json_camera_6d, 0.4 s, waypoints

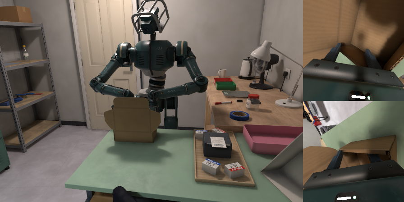R -184 158 1151, -19 92 -35, 26 39 88, 69. L -2 163 1125, -5 92 -38, 13 38 91, 74. Base. Camera 1393, -3 -95 -31
{"right": {"position": [-0.184, 0.158, 1.151], "rotation": [-0.945, -0.080, 0.318, 0.263, 0.391, 0.882], "gripper": 0.069}, "left": {"position": [-0.002, 0.163, 1.125], "rotation": [-0.990, 0.001, 0.138, 0.128, 0.384, 0.915], "gripper": 0.074}, "base": [0.000, 0.000, 0.000]}

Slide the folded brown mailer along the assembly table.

{"right": {"position": [-0.186, 0.160, 1.152], "rotation": [-0.942, -0.088, 0.323, 0.267, 0.387, 0.883], "gripper": 0.069}, "left": {"position": [-0.005, 0.165, 1.118], "rotation": [-0.989, -0.002, 0.147, 0.135, 0.385, 0.913], "gripper": 0.074}, "base": [0.000, 0.000, -0.001]}
